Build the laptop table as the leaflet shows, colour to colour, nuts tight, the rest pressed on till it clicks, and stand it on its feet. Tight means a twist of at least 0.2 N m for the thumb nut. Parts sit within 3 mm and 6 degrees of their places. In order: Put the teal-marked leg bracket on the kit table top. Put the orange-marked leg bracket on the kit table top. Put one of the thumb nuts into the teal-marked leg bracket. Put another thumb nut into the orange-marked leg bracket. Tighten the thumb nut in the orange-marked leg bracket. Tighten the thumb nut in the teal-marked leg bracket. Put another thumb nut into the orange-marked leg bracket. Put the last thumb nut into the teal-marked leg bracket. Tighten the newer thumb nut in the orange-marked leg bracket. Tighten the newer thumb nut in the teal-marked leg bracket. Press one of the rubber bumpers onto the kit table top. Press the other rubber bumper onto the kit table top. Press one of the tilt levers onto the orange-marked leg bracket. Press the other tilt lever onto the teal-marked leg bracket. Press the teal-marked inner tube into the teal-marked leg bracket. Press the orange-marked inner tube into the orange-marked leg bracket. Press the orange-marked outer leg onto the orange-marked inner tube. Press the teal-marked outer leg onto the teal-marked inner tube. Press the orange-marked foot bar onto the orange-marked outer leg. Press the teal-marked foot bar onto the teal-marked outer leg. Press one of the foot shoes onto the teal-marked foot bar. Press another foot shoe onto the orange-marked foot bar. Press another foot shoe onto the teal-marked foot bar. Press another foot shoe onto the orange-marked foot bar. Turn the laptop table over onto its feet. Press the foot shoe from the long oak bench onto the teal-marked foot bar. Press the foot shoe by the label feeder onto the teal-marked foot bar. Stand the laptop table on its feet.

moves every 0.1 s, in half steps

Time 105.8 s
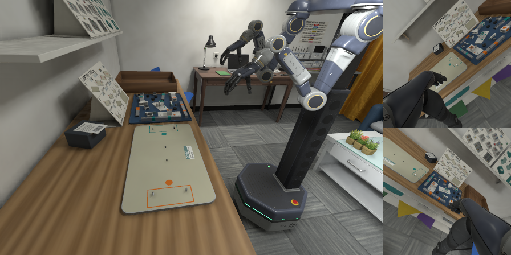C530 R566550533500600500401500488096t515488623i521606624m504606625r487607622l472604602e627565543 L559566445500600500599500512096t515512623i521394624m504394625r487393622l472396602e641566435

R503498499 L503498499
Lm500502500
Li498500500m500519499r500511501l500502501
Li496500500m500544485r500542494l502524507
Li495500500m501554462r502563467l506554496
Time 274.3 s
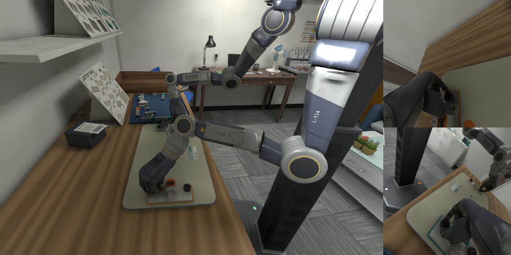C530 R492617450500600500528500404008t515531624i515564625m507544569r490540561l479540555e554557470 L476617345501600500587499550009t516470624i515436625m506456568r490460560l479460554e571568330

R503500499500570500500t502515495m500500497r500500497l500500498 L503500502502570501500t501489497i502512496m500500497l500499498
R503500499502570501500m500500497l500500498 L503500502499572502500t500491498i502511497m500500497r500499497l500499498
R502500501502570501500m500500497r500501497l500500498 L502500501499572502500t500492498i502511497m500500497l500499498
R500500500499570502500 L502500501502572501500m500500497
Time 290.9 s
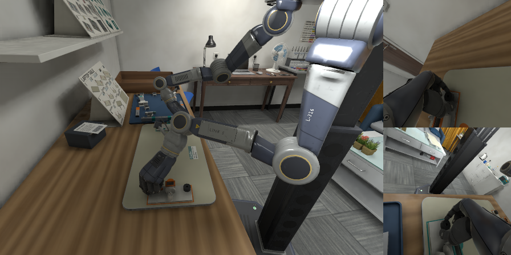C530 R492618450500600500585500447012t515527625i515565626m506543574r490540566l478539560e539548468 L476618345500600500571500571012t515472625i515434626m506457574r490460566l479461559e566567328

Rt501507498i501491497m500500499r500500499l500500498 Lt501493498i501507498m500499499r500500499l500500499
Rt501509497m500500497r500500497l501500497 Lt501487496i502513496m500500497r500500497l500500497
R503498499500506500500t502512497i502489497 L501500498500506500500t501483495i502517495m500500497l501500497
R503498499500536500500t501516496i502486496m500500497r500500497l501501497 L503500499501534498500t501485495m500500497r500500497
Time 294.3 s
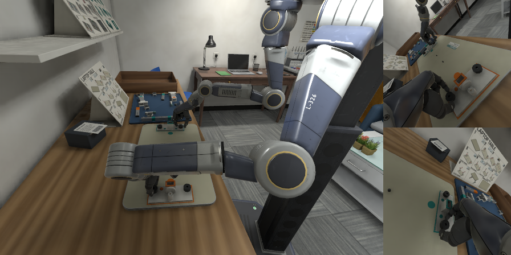C530 R492616449501600500401501515016t516526624i515569625m506545563r490543556l478542551e595567434 L476616345500600500492500400016t515474624i516431625m506455564r490458557l478459552e544555307

R502484501500418500500 L502484501500448500500t500502500i499499501m500500506r500502507l500502505
R502490501500412500500 L502490501500444500500m500500506
R501492503500404500500t500499500m500499505r500498504l501499504 L501492503500438500500m500501505r500500504l501501503
R502492501498394499500m500499506r500499504l500499503 L501490503500432500500r500500502l501500502
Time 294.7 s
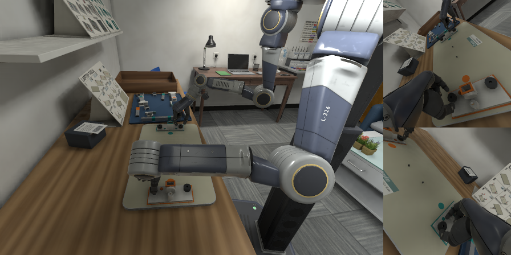C530 R492613449500600501413501450017t516525624i515570626m506545564r490542557l478541552e587568444 L476613345500600500536500407018t515476624i515430626m506456572r490459563l478461557e558562312

R502490501498388499500m500500506r500499507l501498505 L502488501500430500500m500500502r500500502
R503490502498386499500t500499500m500500503r500499505l500499503e412474605 L502488501498428499500l500500501
R503490502498386499500m500500502r500499505l500500503 L502490501498428499500r500500501l500500501
R504490505501386498500i500499500m500500502r500500502l500500503 L502490501500428500500l500500501
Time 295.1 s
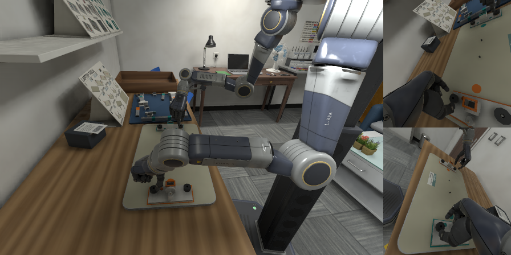C530 R492611449500600500482500402018t515524624i515571626m506544570r490540564l478540557e568563465 L476611345501600500580500440018t515476624i515430626m506456574r490459565l479462558e571567326

R503490502501388498500m500500502r500500502l500500502 L502490501500428500500
R502490501501388498500m500500502 L503490499497428501500l500499501
R503490499501388498500m500500502l501500501 L503490499497428501500
R503488499498390499500m500500502 L502490501500430500500
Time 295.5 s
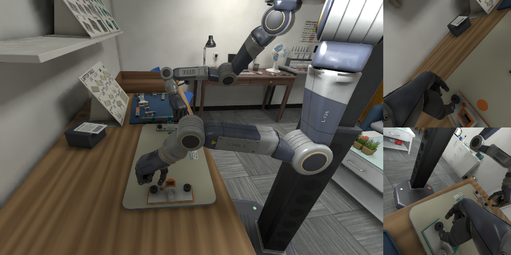C530 R492609449500600501564501423017t515524624i515570626m506544572r490540566l478540559e547552472 L476609344500600500600500492018t515476624i515430626m506456574r490459566l479461559e578568338

R502490501498422499500m500500502 L502492501500450500500
R502496501500468500500
hold
L503500502500500500500
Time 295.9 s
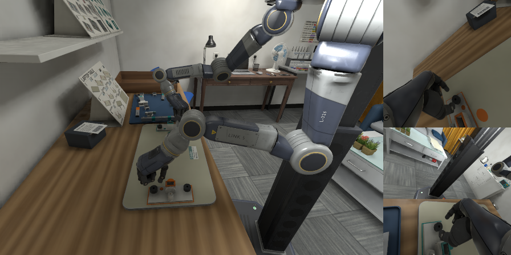C530 R492608449500600500587500451017t515524624i515570626m506544574r490540566l479540559e540548471 L476608345500600500599500514018t515476624i515430626m506456574r490459566l479461560e579568338

hold
hold
L501500498
Lt500503501i500497501m500500502
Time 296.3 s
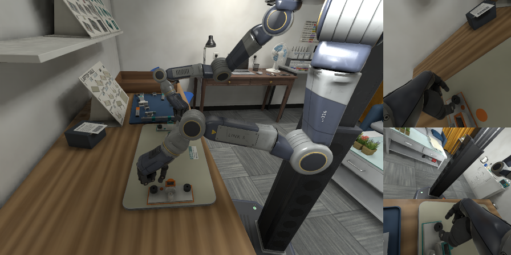C530 R492608450500600500587500450017t515524624i515570626m506544574r490540566l479540559e540548471 L476608345500600500599500514018t515476624i515430626m506456574r490459566l479461560e578568337

Lt500511502i501488502m499501514
Lt500524501i503477501m498485536
Lt501527499i504472498m498455546
Lt500525497i506480497m501444533
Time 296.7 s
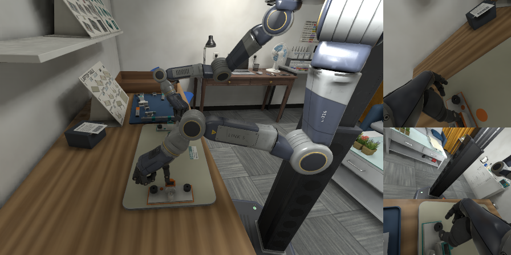C530 R492608450500600500587500450017t515524624i515570626m506544574r490540566l479540559e540548471 L476608345500600500599500514071t515502625i519402626m504428620r490459566l479461560e578568337

Li506488497m502455513
Lm502476501
hold
Li500499500m500497500
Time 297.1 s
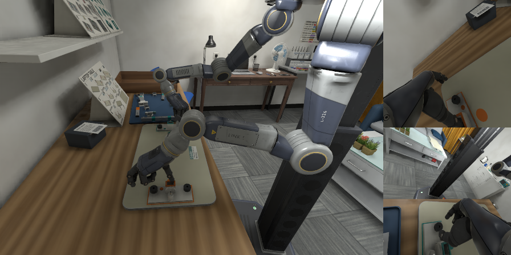C530 R492608450500600500587500450017t515524624i515570626m506544574r490540566l479540559e540548471 L476608345500600500599500514096t515512623i524394624m506394625r490459566l479461560e578568337

Rt500498500i500503500m500500502
Rt499489502i500512502m499499514
Rt499476501i502524501m498515536
Rt500471499i504527499m498545546
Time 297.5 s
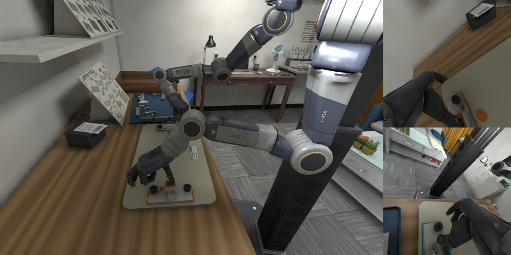C530 R492608450500600500587500450047t514507626i516589627m505550602r490540566l479540559e540548471 L476608345500600500599500514096t515512623i524394624m506394625r490459566l479461560e578568337

Rt501475497i507522497m499559533
Ri507512497m502541512
Rm502522501
Rm502509500
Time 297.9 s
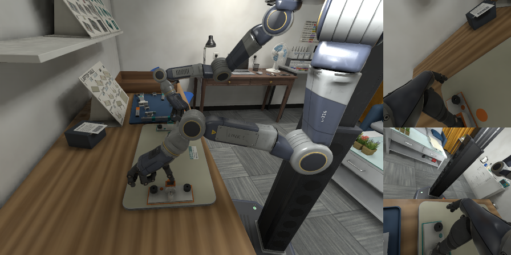C530 R492608450500600500587500450096t515488623i524602625m506603625r490540566l479540559e540548471 L476608345500600500599500514096t515512623i524394624m506394625r490459566l479461560e578568337

hold
Rt500508501i500498500m500494500 Lt500496501i500504501m500504500
Rt500516501i500490500m500488500 Lt500488501i500512501m500512500
Rt500515501m500488500 Lt500488501i500514501m500512500
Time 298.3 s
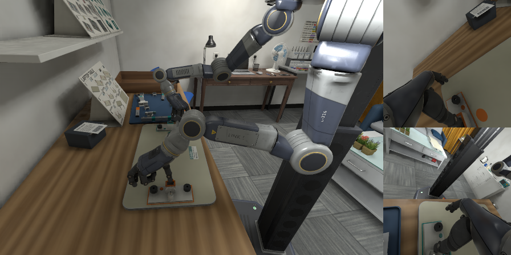C530 R492608450500600500587500450081t516500624i523594627m506597625r490540566l479540559e540548471 L476608345500600500599500514086t515504624i524404626m506402625r490459566l479461560e578568337

Rt499512500i500494498m500488500 Lt500487500i500511500m500512500
Rt499513500i500493499m500488500 Lt500488500i500511500m500512500
Rt500514500i500489500m500488500 Lt500487500i500511500m500512500
Rt500512500i500487500m500488500 Lt500487500i500511500m500512500
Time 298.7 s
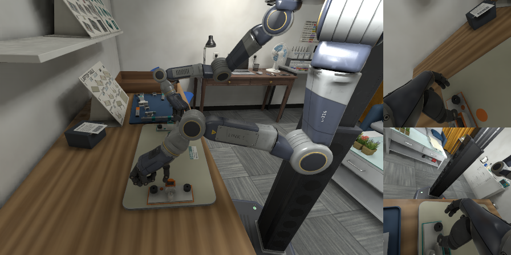C530 R492608450500600500587500450052t515515624i524583625m506582625r490540566l479540559e540548471 L476608345500600500599500514056t515489624i524418626m506417626r490459566l479461560e578568337

Rt500509500i500488500m500488500 Lt500489500i500511500m500512500
Rt500502500i500494500m500495500 Lt500499500i500501500m500503500
Rt500502500i500495500m500495500 Lt501495499i500504499m500503499l500500499
Ri500499500m500498500 Lt500499500i500504500m500504500l500501500
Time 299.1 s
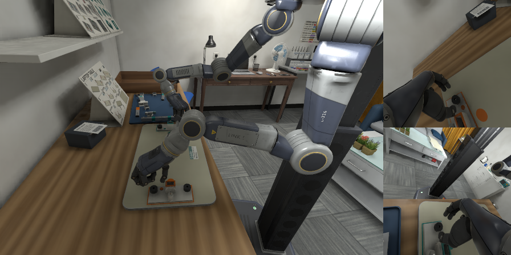C530 R492608450500600500587500450037t515521625i523573625m506573625r490540566l479540559e540548471 L476608345500600500599500514041t515481624i524425625m506425625r490459566l479461559e578568337

Rt501510498i500495499m500494498r500500498l500500499 Lt500497500i500505500
Rt500503500i500498500m500498500r500500499l500499500 Lt500498500i500501500m500501500
Rt501509498i500494499m500495499r500500498l500500499 Lt501486498i499506499m500505498r500500498l501499498
R503500499500504500500t500496501i500501501m500502501r500500501l500500501 L503500499t500498500i500502500m500502500r500501500l500499500
